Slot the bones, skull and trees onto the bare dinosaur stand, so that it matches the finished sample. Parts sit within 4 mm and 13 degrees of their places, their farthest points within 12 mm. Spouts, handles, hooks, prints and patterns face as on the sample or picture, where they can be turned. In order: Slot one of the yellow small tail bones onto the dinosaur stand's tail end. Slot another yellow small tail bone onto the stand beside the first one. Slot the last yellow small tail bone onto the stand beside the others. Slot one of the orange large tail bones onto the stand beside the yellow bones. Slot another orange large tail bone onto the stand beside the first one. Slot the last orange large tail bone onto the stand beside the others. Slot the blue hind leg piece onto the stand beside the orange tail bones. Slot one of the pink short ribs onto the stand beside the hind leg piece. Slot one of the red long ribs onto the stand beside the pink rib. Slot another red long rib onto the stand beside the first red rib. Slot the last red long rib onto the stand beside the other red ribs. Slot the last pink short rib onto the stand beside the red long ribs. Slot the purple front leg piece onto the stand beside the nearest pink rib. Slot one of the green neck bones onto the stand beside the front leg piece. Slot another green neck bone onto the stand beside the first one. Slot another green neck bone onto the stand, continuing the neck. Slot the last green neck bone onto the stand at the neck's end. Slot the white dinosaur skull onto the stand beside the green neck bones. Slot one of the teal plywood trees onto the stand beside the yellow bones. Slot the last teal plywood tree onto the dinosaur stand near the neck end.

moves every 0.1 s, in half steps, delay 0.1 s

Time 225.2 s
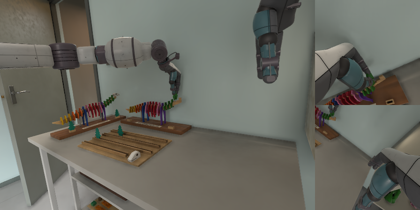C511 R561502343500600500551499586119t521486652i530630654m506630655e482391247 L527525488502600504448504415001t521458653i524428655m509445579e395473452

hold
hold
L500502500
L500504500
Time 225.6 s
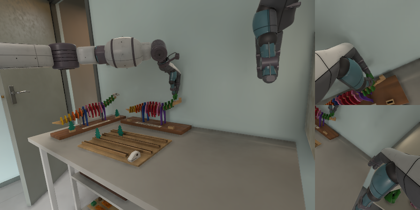C511 R561502343500600501551499586119t521486652i530630654m506630655e482391247 L527525488502600504448505415001t521458653i524428655m509445579e395473452

hold
hold
hold
L502504499499500498500t502488497i502513496m500499500
L504508500499502498500t502487496
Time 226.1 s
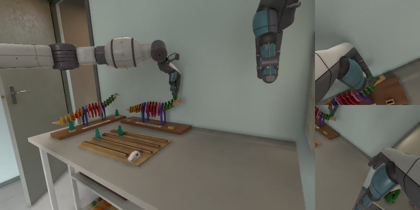C511 R561502343500600501551499586119t521486652i530630654m506630655e482391247 L527525488502600504448505415001t521458653i524428655m509445579e395473452

L504516500t502486496i502514495
L502522499
L499528498
L500528500
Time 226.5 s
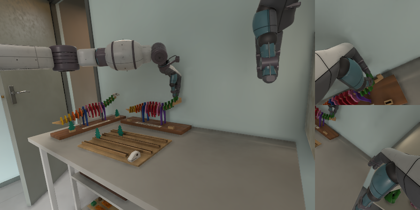C511 R561502343500600501551499586119t521486652i530630654m506630655e482391247 L527528488503600504447505415001t521458653i524429655m509444579e395475452

L500528500
L499526503
L499522503
L501516502
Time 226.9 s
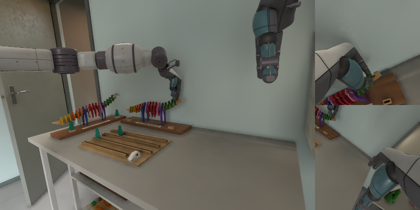C511 R561502343500600501551499586119t521486652i530630654m506630655e482391247 L527533488503600503447505415001t521458653i524429655m509444579e395478452

L500514500
hold
L501514502
hold
Lt502490497i502511497
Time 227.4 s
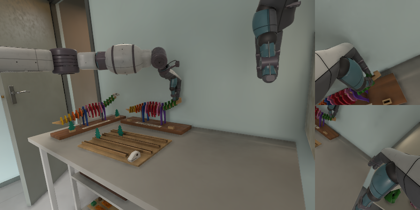C511 R561501342501600501551499586119t521486652i530630654m506630655e483391247 L527533488503600504447505415001t521458653i524428655m509444579e395479452

L501510502t501497499i501504499
L501508502t500501500i500499500
L501506502
Lt500501500
L500504500i499499500
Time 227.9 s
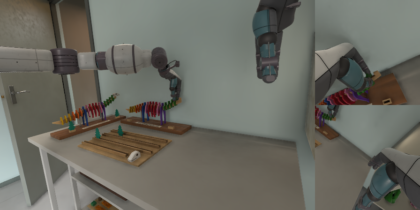C511 R561502343500600501551499586119t521486652i530630654m506630655e482392247 L527533488503600504447505415004t521460653i524427655m509444579e395479452

L500498500t500501500i499498500
L500482500t500505500i499494500m500500501e498484501
L499464498500502500500t501510500i499489499m500502505e495474503
L487458480500512500500t501511500i499488500m500504507
L474468459498522501500i499491500m500500507
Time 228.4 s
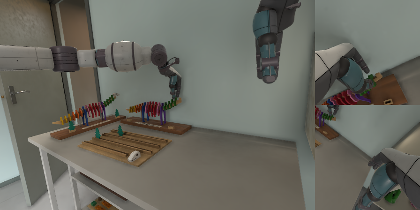C511 R561502343500600501551499586119t521486652i530630654m506630655e482392247 L527529487503600504446505416014t521467653i523419654m509446582e395476452

L462488444498530501500t500503500m500500508
L457504435498536501500m500499507e430504539
L456514431498540501500m500500503e433508536
L457516428497540502500m500499502e438512530
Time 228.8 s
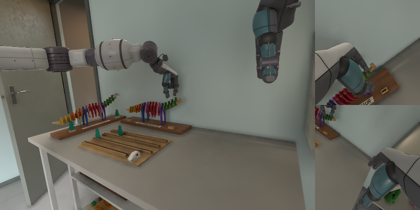C511 R561502343500600501551499586119t521486652i530630654m506630655e482392247 L519527475503600503428505431022t522472653i522412655m509446591e383475460

L457516428497540502500e441514526
L457520428497540502500e446518523
L455522429497540502500e451518519
L455524429497540502500e456518516
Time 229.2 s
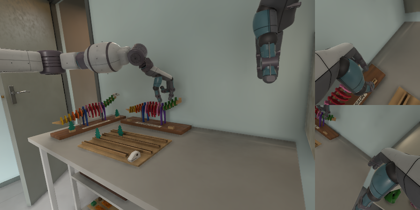C511 R561502343500600501551499586119t521486652i530630654m506630655e482392247 L509530460503600502411504454022t522472653i522412655m509445592e371477466

L455522429497540502500e459518514
L456524426497540502500e463520512
L457528428497540502500e461522510
L457528428497540502500e469518508
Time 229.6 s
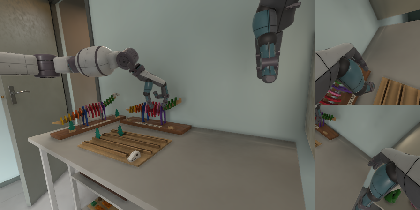C511 R561502343500600501551499586119t521486652i530630654m506630655e482392247 L499535445502600501402503482022t522472653i522412655m509445592e361481469

L457530428497540502500
L455534429498540501500
L457536428499540503500
L457538428499538503500e482524502
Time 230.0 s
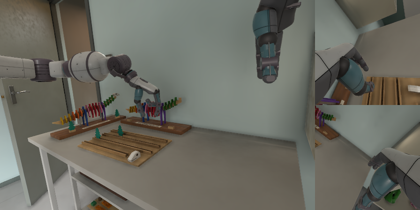C511 R561502343500600501551499586119t521486652i530630654m506630655e482392247 L490542430502600501401502511022t522472653i522412655m509445592e355486470

L457544428497538502500e488522500
L455552429497540502500
L458562434499538503500
L464568443499532503500
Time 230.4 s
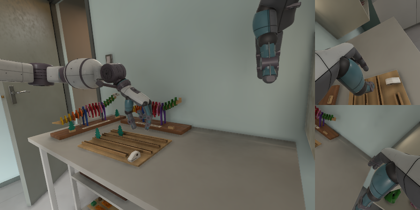C511 R561502343500600501551499586119t521486652i530630654m506630655e482392247 L480551415501600500408501539022t522472653i522412655m509445592e351491471

L477562460498520501500
L490548480498510501500e500524496
L496526493
hold
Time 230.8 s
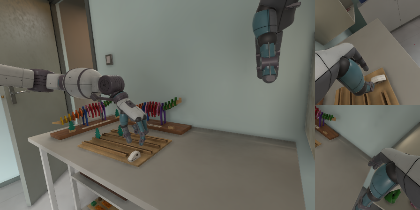C511 R561501343500600501551499586119t521486652i530630654m506630655e482392247 L476563408500600500414500550022t522472653i522412655m509445592e351499470

hold
hold
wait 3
L500498500
hold
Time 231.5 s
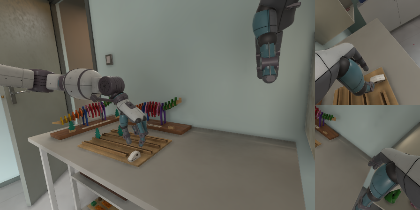C511 R561502343500600501551499586119t521486652i530630654m506630655e482392247 L476563408500600500414500550022t522472653i522412655m509445592e351499469

hold
hold
L500514500
L499528498t500499500i500502500
L499542498t500496500i501505500
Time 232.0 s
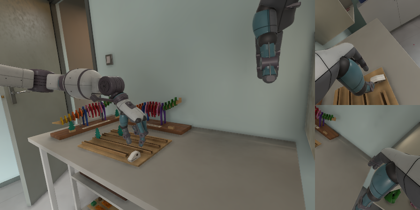C511 R561502343500600501551499586119t521486652i530630654m506630655e482392247 L476564408500600500414500550022t522472653i522412655m509445592e351499469

L500544500
L499540498i500505500
L499526498t500497500i500505500
L500514500i500505500
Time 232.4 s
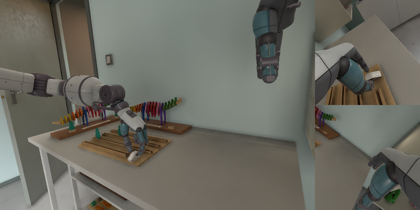C511 R561502343500600501551499586119t521486652i530630654m506630655e482392247 L475573407500600500414500550016t522468653i523417655m509445592e351505468

Lt500497500i501505500
Lt500497500i501505500
Lt499496500i500505500
Li500505500
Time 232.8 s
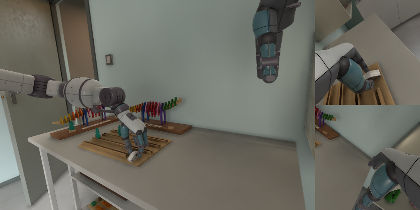C511 R561502343500600501551499586119t521486652i530630654m506630655e482392247 L475574407500600500414500550010t522465653i524423655m509445592e351506468

Lt499496500i500505500
Lt500498500i500503499
Lt501494499i501506498m500500497
Lt501491498i501508497m500501496
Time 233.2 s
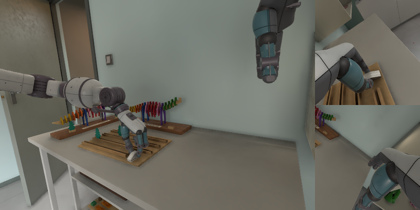C511 R561502343500600501551499586119t521486652i530630654m506630655e482392247 L475574407500600500414500550007t521464653i524426656m509445592e351506468

hold
Lt501489497i501510497m500500496
L500496500m500500496
L500480500m500500496e500484504
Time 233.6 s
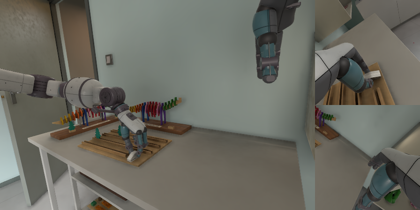C511 R561502343500600501551499586119t521486652i530630654m506630655e482392247 L475574407500600500414500550006t521463653i524427655m509446588e351506468

L502460503m500500496e504468507
L512436516500492500500
L525420532500482500500t502491498m500500496
L534420547500472500500
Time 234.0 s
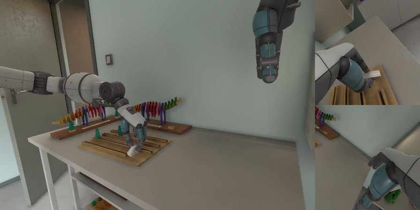C511 R561502343500600501551499586119t521486652i530630654m506630655e482392247 L476566409500600500412500548005t521462653i524427655m509446583e351500469

L545426559500466500500m500499497
L549436566500462500500e518456503
L549444566502462499500e522458500
L549452566502462499500e522466498
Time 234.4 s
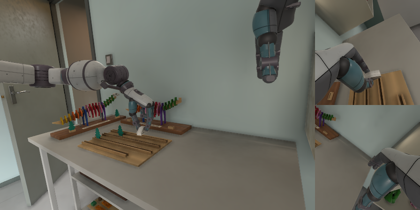C511 R561502343501600500551499586119t521486652i530630654m506630655e482392247 L485551420500600499404500526006t522462653i524427655m509445580e354492470

L547456567502462499500e526472496
L547460567502462499500e527476495
L549464566502462499500e535476492
L550466568502462499500e539476490
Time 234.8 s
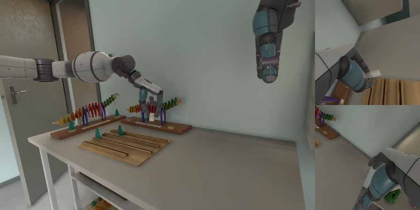C511 R561502343501600500551499586119t521486652i530630654m506630655e482392247 L496541435500600499400500498006t522462653i524427655m509445579e360485469

L549468566502462499500e542476488
L549470566503460498500e539478487
L549472566503460498500e543478485
L547474567502462499500e548480482
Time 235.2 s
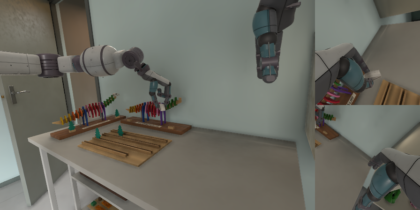C511 R561502343501600500551499586119t521486652i530630654m506630655e482392247 L507534449500600499405500470006t522462653i524427655m509445579e368480466

L547476567503462501500e550480478
L549478566504462500500e557480474
L551480565504462500500e559482470
L549482566502462499500e566484465
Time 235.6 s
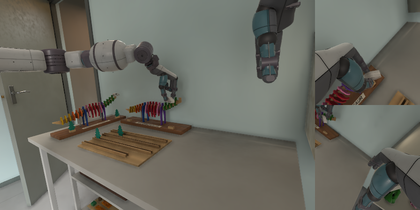C511 R561502343501600500551499586119t521486652i530630654m506630655e482392247 L517528463500600500417500444006t522462653i524427655m509445579e379476462

L549484566502462499500e567486460
L547486563504464500500e571486455
L543494556504468500500e570490453
L531502542504474500500e554498461
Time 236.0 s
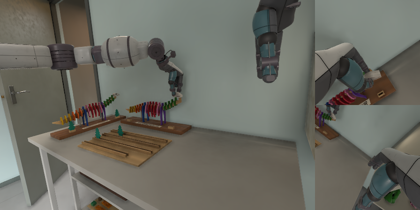C511 R561502343501600500551499586119t521486652i530630654m506630655e482391247 L528524477501600499435500424006t522462653i524427655m509445579e394473453

L520506528503482501500
L510508515
hold
L498502501502500499500
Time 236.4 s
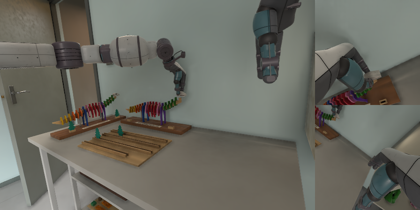C511 R561502343500600500551499586119t521486652i530630654m506630655e482392247 L533525484500600500447500416006t522462653i524427655m509445579e403473446

L499500498502500499500
hold
L502502499
L502504499
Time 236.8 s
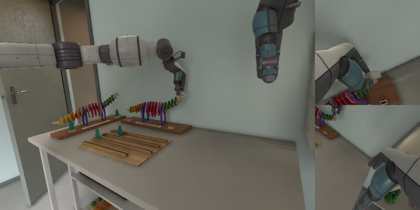C511 R561502343500600501551499586119t521486652i530630654m506630655e482392247 L533525484501600501447501415006t522462653i524427655m509445579e402473447

L503506498501502502500
L502508499
L501512497
L500512500
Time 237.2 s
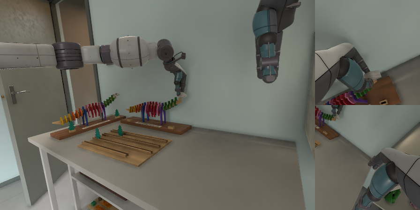C511 R561502343500600501551499586119t521486652i530630654m506630655e482392247 L533526484500600502446501416006t522462653i524427655m509445579e403473446

L500510500
L500506500
hold
hold
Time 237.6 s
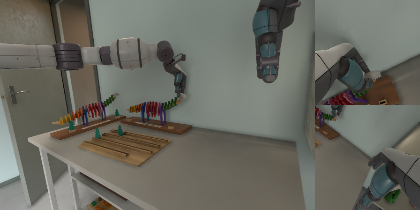C511 R561501343500600501551499586119t521486652i530630654m506630655e482392247 L533528483500600502446501416006t522462653i524427655m509445579e403475446

hold
L500504500t502485496i503515495
L500506500t502481495i503518494
L500510500t502481494i503519493
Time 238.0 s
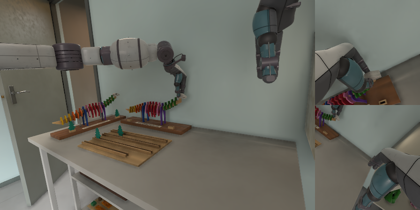C511 R561502343500600501551499586119t521486652i530630654m506630655e482392247 L533528483500600502446501416006t522462653i524427655m509445579e403475446

L500514500
L500516500
L500516500
L500512500
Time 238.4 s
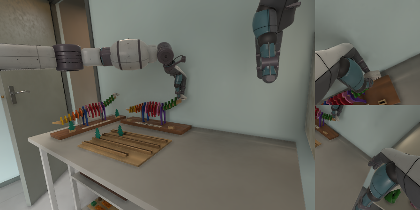C511 R561502343500600501551499586119t521486652i530630654m506630655e482392247 L533530483500600502446501416005t522461653i524427655m509445579e403476446

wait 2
Lt502486496i502514495
L500504500t501495499i501505499
Lt500501500i500499500
L500502500
Lt500501500i500499500
L500500500
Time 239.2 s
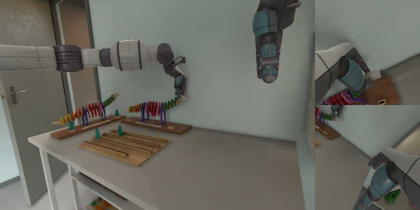C511 R561502343500600501551499586119t521486652i530630654m506630655e482392247 L533530483500600502446501416008t521463653i524425655m509445579e403476446

L500498500t500503500i499497500
L500494500t500501500i499499500m500500501
L500478500t500504500i499495499m500500502
L496462500500502500500t500507500i499491499m500501506
L479460497501510502500t500510500i498488499m500501505e471474521
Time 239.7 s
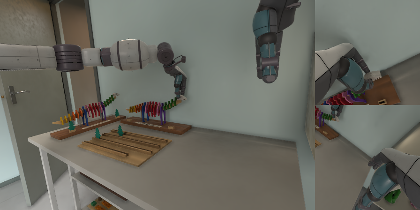C511 R561502343500600501551499586119t521486652i530630654m506630655e482392247 L533529483500600502446501416011t521465653i523423655m509445580e403475446

L457470492502520503500t501509500i499490500m500503506e443474541
L439486489503530505500t500505500m499500508e418488554
L428502487504536507500t500501500
L425514486504538507500t500499500
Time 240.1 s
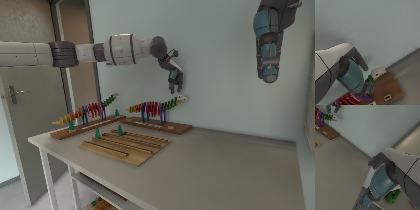C511 R561501342500600501551499586119t521486652i530630654m506630655e483392247 L525522482498600504435502424026t521475653i522411654m509447588e392471454

L424516484504538507500m500499502
L425518483505538504500
L425520483505538504500e412504537
L424522484506538506500e413506531
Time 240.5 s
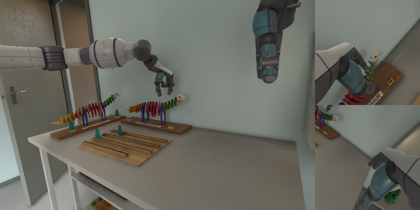C511 R561502343500600501551499586119t521486652i530630654m506630655e483392247 L509525479497599511416503445026t521474653i522410654m508446592e373473465

L423520483506538506500e411510528
L423524483505540504500e409514525
L422524485505540504500
L422526485507538503500
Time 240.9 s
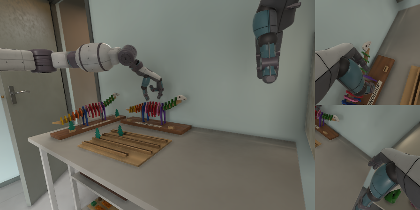C511 R561502343500600501551499586119t521486652i530630654m506630655e482392247 L493529476498598518404503471026t521474653i522410654m508446593e354475471

L423530483506538501500
L423532483506538501500
L422532485506538501500e416512506
L422534485506538501500e414510503
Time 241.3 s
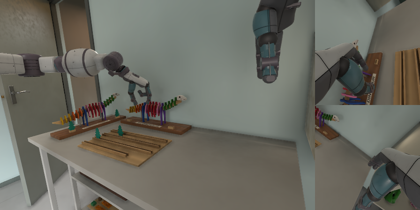C511 R561502343500600501551499586119t521486652i530630654m506630655e482392247 L477535473503597524400503499026t521474653i522410654m508446593e335479474

L421538484507538500500e416516499
L421544484506538498500e419522495
L422552485506538498500e419526492
L428560487506536498500e427530489
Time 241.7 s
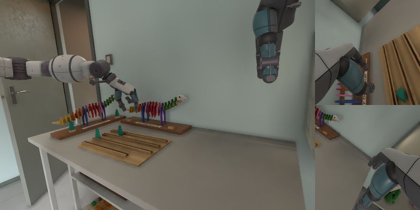C511 R561502343500600501551499586119t521486652i530630654m506630655e482392247 L460543469511595528404503527026t521474653i522410654m508446593e317482474

L435568487503530498500e440532488
L457562492502520499500
L479550497500510500500
L494526499500504500500
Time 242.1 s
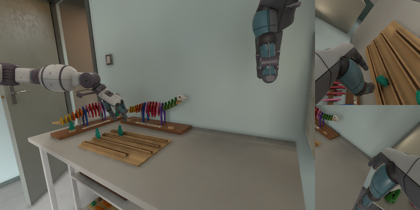C511 R561501343500600501551499586119t521486652i530630654m506630655e482392247 L448555467519594529412503547026t521474653i522410654m508446593e304488472

hold
hold
hold
L498508504498502501500
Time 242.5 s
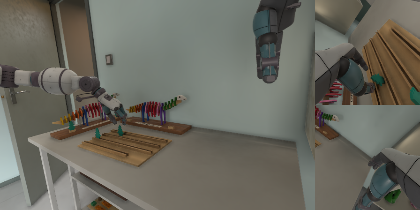C511 R561502343500600501551499586119t521486652i530630654m506630655e482392247 L447559467519594528413503549026t521474653i522410654m508446593e303490471

L499518506t500499500i500501500
L499526503500502500500t500496500i500504500
L500528500
L499524498t500496500i500504500
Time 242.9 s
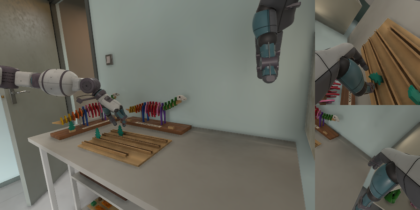C511 R561502343500600501551499586119t521486652i530630654m506630655e482392247 L447562468519594528413503550025t522473653i522411654m508446593e304492471

L500518500t499496500i500504500
Li500504500
Lt500497500i501504500
L500500500t500497500i500504500
